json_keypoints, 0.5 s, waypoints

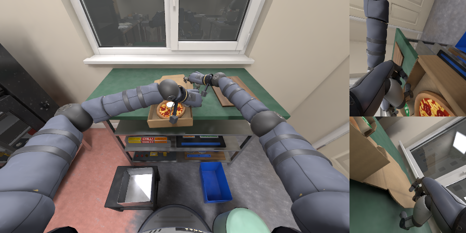R 820 -103 27, 55 16 -82, 42 79 44, 38, tips 15 10 114, 15 84 115, 6 44 74, -10 40 66, -21 39 60. L 585 -84 53, 61 -1 -79, 1 100 0, 0, tips 18 -37 107, 19 -51 108, 7 -44 65, -10 -41 58, -21 -41 53. Base. Head 0 46. Camera 131 0 442, 70 0 -72, 0 -100 0
{"right": {"points": [753.8, -122.6, 124.9, 807.7, -126.2, 13.9, 832.2, -79.8, 39.6], "thumb": [14.7, 10.4, 114.1], "index": [15.2, 83.6, 115.0], "middle": [6.4, 43.9, 74.4], "ring": [-10.1, 40.4, 65.8], "little": [-21.0, 39.1, 59.7]}, "left": {"points": [510.7, -83.3, 147.9, 584.6, -74.1, 53.3, 584.4, -94.1, 53.2], "thumb": [18.0, -37.4, 106.5], "index": [19.2, -51.4, 108.1], "middle": [6.7, -43.6, 65.1], "ring": [-9.6, -40.7, 57.7], "little": [-21.4, -40.7, 52.6]}, "base": [0.0, 0.0, 0.000], "head": [0.000, 0.800]}

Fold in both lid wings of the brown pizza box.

{"right": {"points": [754.1, -100.9, 127.1, 808.2, -104.6, 16.2, 832.5, -58.4, 41.7], "thumb": [15.0, 10.2, 113.4], "index": [15.1, 83.7, 114.9], "middle": [6.4, 44.0, 74.4], "ring": [-10.1, 40.3, 65.4], "little": [-21.0, 38.9, 59.5]}, "left": {"points": [510.9, -84.3, 143.8, 584.8, -74.9, 49.2, 584.5, -94.9, 49.1], "thumb": [18.6, -45.7, 101.5], "index": [20.8, -43.1, 103.1], "middle": [6.8, -44.6, 63.1], "ring": [-10.6, -41.7, 56.7], "little": [-21.4, -41.7, 50.6]}}
